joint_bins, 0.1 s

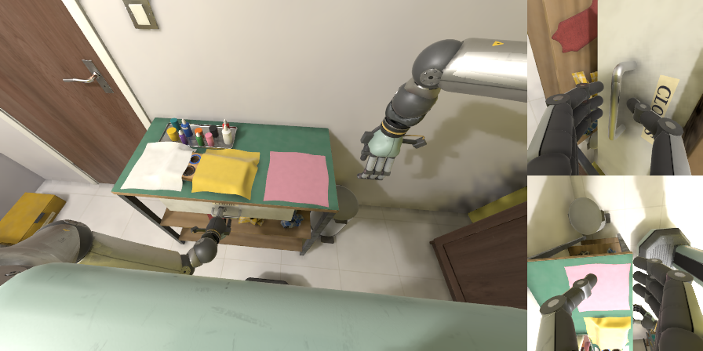R joints 114 46 -120 106 -74 12 -33, 517 -277 1000, -1 0 -100, -100 1 1, 53, tips 0 -36 145, 23 34 146, 0 34 146, -23 34 146. L joints 31 43 -112 98 55 -48 -118, 440 205 684, 77 0 -64, 64 0 77, 34, tips 0 26 145, 23 -25 147, 0 -26 147, -23 -26 147. Torso joints 775. Base. Head 5 56. Camera 125 6 1489, 56 5 -83, 9 -100 0

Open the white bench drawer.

128 128 128 128 128 128 128 106 128 128 128 128 128 128 128 128 128 128 128 128 128 128 128 128 129 128 128 67 128 126 128 128 130 128 128 130 128 128 130 128 128 128 128 128 128 128
